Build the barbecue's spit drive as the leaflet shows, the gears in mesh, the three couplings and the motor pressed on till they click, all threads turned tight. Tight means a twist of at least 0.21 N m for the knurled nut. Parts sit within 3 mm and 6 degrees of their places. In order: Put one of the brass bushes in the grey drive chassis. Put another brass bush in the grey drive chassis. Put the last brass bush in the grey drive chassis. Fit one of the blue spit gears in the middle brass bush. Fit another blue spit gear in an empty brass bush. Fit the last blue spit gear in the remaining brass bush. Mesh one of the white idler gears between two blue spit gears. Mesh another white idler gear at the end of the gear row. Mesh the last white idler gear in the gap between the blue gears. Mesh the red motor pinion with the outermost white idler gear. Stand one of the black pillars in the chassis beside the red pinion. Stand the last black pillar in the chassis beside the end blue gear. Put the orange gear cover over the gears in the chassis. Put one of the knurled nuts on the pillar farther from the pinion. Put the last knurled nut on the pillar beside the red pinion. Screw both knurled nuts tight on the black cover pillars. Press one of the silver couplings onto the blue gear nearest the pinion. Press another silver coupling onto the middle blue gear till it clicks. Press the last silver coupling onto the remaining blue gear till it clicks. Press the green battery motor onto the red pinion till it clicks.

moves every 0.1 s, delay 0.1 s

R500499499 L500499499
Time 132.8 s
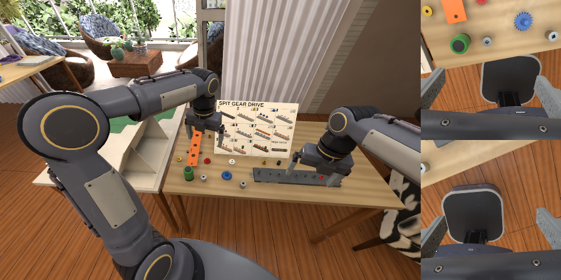C544 R581611320500600500594500465110e586535244 L497606358500600500594500465110e449536298

B502498501
B506493503
B511485507
B518477511
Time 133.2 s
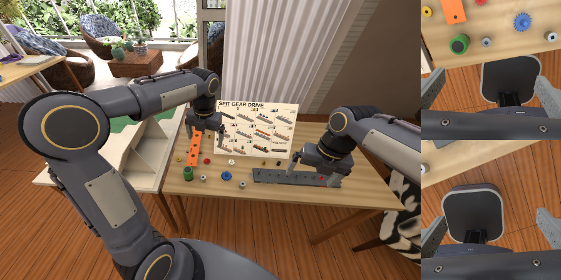C544 R581610321500600500594500465110e587535244 L498606358500600500594500465110e450536298

B523470514
B529464517
R500500499 B533458520
B538453523
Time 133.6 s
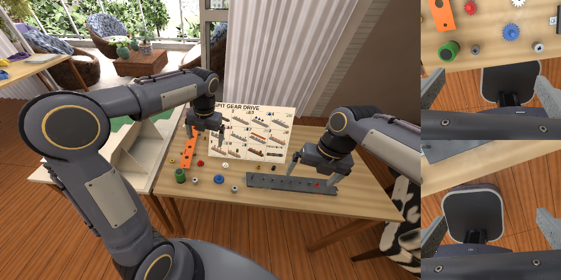C544 R581610321500600500594500465110e587535244 L498606358500600500594500465110e449536298

L501500499 B540449524
B543447525
B544445527
B545444527
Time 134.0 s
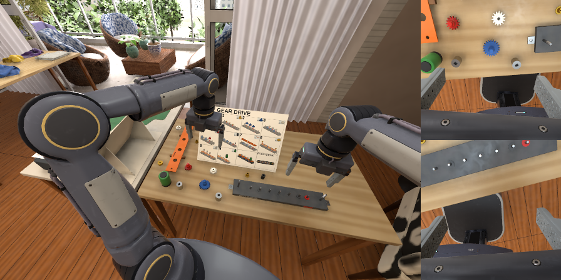C544 R581610321500600500594500465110e586535244 L498606358500600500594500465110e449536298

B544444526
B544445526
B541449525
B539451524
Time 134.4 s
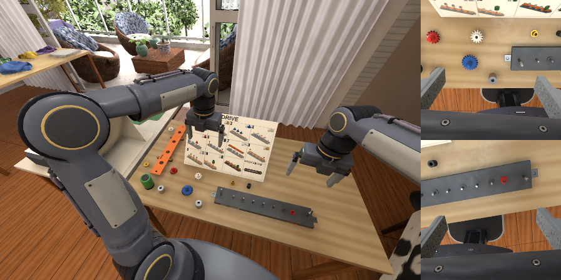C544 R581611320500600500594500465110e586535244 L497606358500600500594500465110e448536298

B534456521
B531461518
B526467515
B521474512
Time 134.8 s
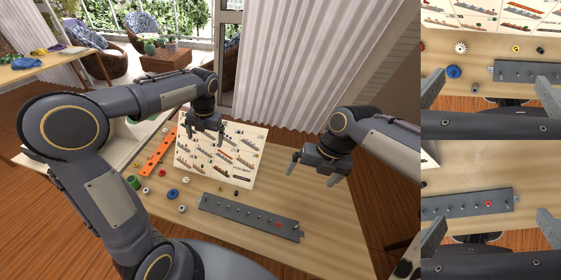C544 R580611320500600500594500465110e586535244 L497606358500600500594500465110e448536298

B515481509
B508490505
hold
hold
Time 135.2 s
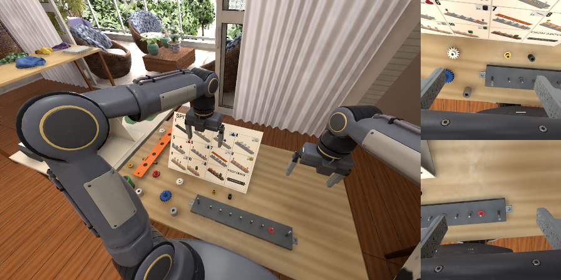C544 R580611320500600500594500465110e586535244 L497606358500600500594500465110e448536297

hold
hold
hold
hold
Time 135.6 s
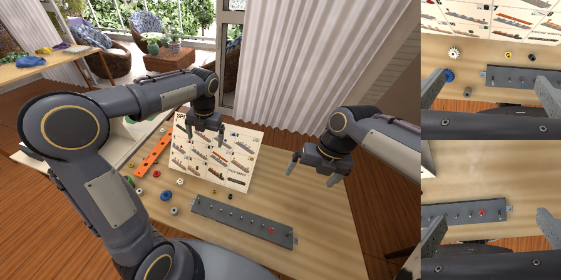C544 R581611320500600500594500465110e586535244 L497606358500600500594500465110e449536298

hold
L501495505
L503491514
L506490524
L509491533
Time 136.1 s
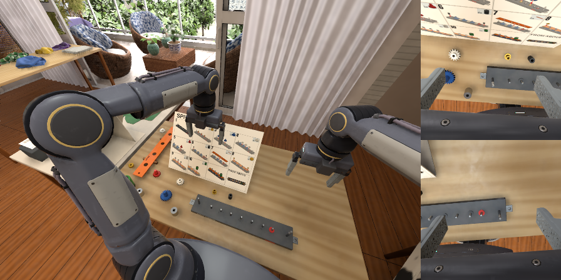C544 R581610320500600500594500465110e586535244 L498604362500600500594500465110e452537302

L511493542
L512496549
L513499551
L513501550
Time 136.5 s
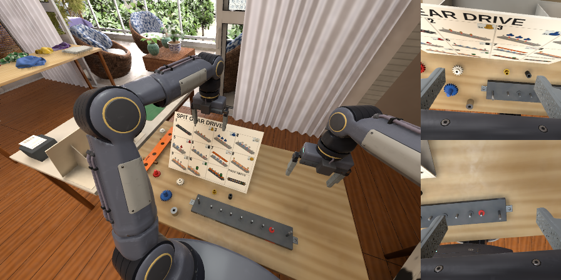C544 R581611320500600500594500465110e586535244 L503601381500600499594500465110e463544317

L513505550
L512510547
L510516540
L507519531
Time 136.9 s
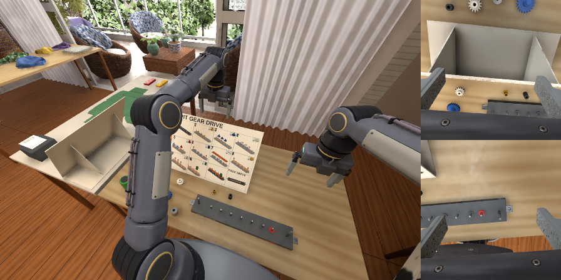C544 R580611320500600500594500465110e586535244 L508604401500600499594500465110e476560333

L504519518
L502517509
L500509502
hold
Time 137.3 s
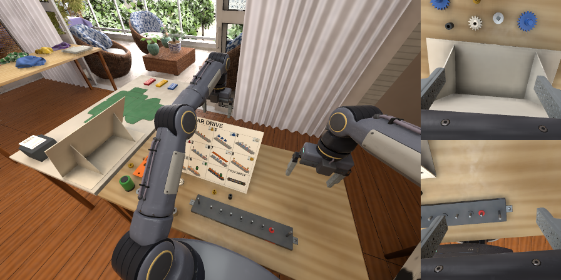C544 R580610320500600500594500465110e586535243 L510612408500600500594500465110e479566338

L500499499
hold
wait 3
L499498498
hold
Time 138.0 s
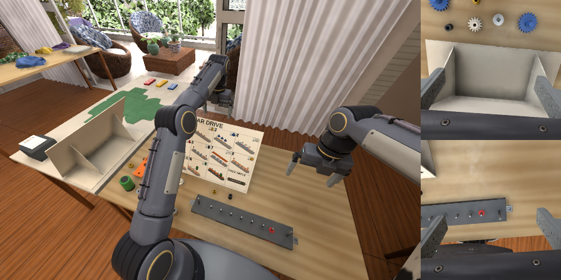C544 R580610320500600500594500465110e586535244 L510612408500600500594500465110e479566338

L500499498
L500500498
hold
L499495499501502500460
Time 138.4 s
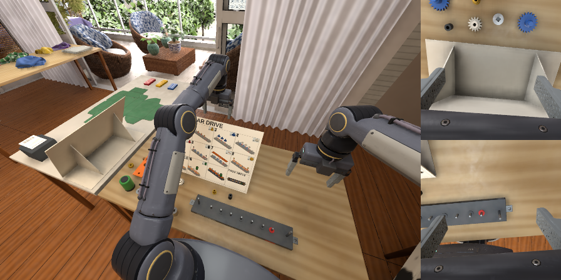C544 R580610320500600500594500465110e586535244 L510612408500600500594500465110e479566337

L499487499502507499460
L496480499503512498460
L490475500504516498500
L480476501504520498460
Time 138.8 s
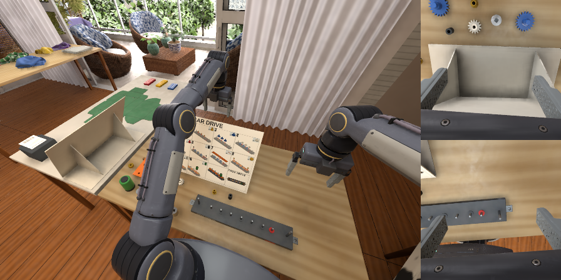C544 R580611320500600500594500465110e586535244 L509606408502600503589500454090e477563336

L469481502505523497460
L459487502505527495465
L453492501505529494500
L452498501505529494500
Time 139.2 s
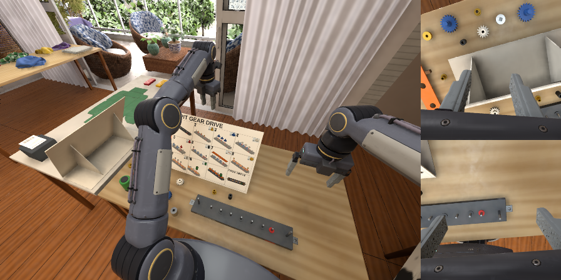C544 R580610320500600500594500465110e586535244 L496599410509599508568500426034e463557332

L452501501504530494500
L453505501503530493500
L454508501503530493500
L454513500502530493500
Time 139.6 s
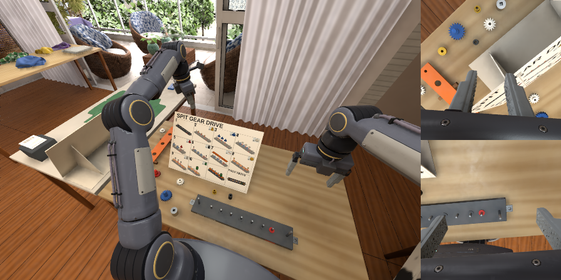C544 R581610320500600500594500465110e586535244 L476601410522597507531499405034e448557330

L457519499501530492500
L463527498500529492500
L468534497499529493500
L474541497499524495500
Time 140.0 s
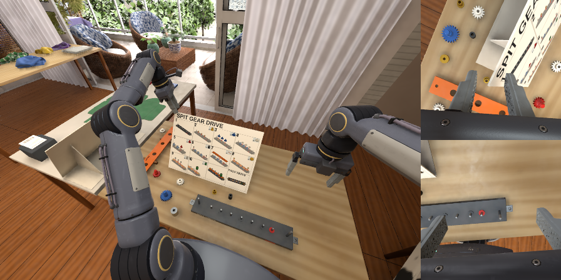C544 R581610320500600500594500465110e587535244 L459610410534594496489500401034e439568336

L480548499500513497500
L487551499
L491555499
L495556499500500500500
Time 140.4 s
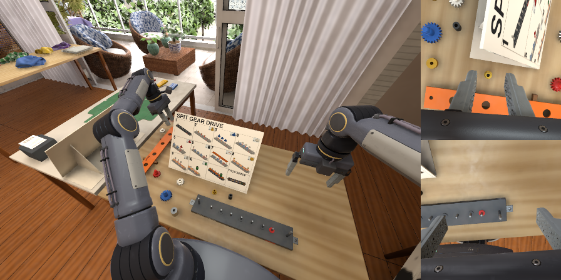C544 R581610320500600500594500465110e587535244 L452631410536593489472500404034e434575338

L497554499
L499551498
L500543499
L500535499
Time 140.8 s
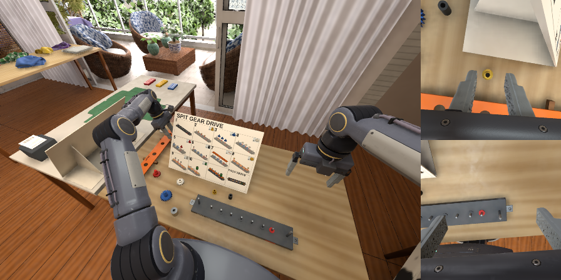C544 R581610320500600500594500465110e587535244 L451653410536592489472499404034e431581341

L500528499
L500520498
L500508499
hold
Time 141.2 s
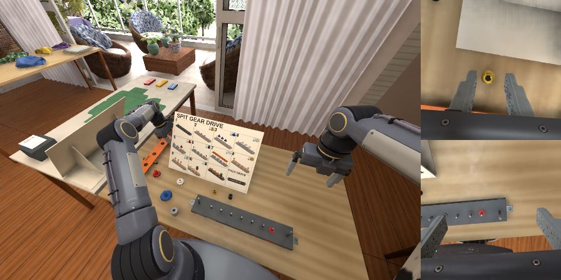C544 R581610320500600500594500465110e587535244 L450664410536593489472500404034e430585342

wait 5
L501499499
hold
hold
hold
L500505500
L499512500
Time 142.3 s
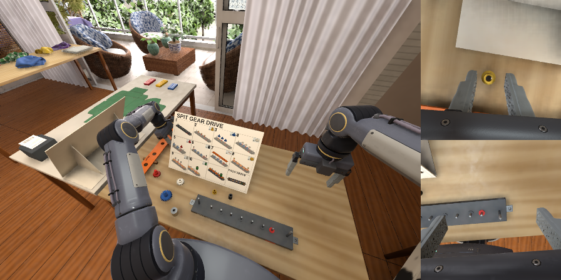C544 R581610320500600500594500465110e587535244 L451664410536593489472500404034e430586342

L499516500
L500514499
L500511499
L500507499
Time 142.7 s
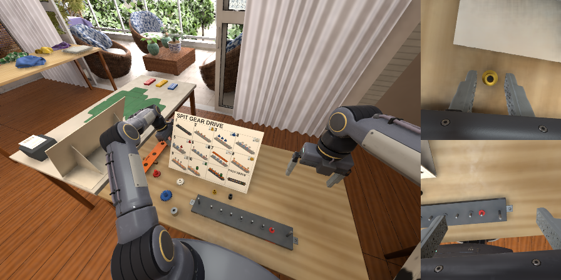C544 R581610320500600500594500465110e587535244 L450670411536593489472500404034e430589343

L500503499
hold
hold
L501498499501500500466
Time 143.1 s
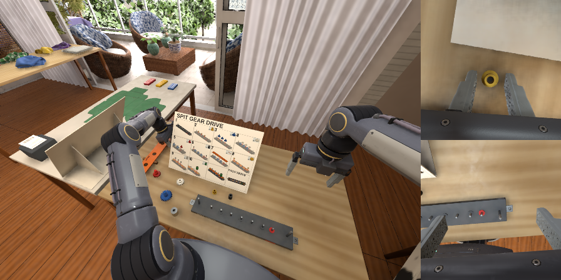C544 R581610320500600500594500465110e587535244 L450672411536593489472500404034e430590344

hold
hold
L500499499
hold
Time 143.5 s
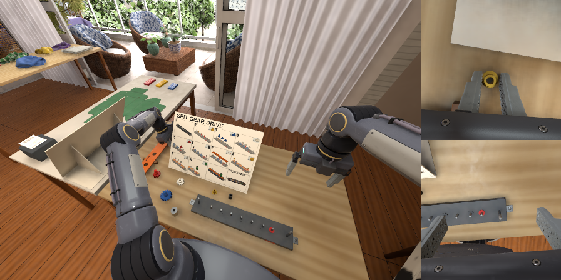C544 R581610320500600500594500465110e587535244 L450672411536593490472500404013e430589343

hold
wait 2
L500491498
L499483496
L495479488
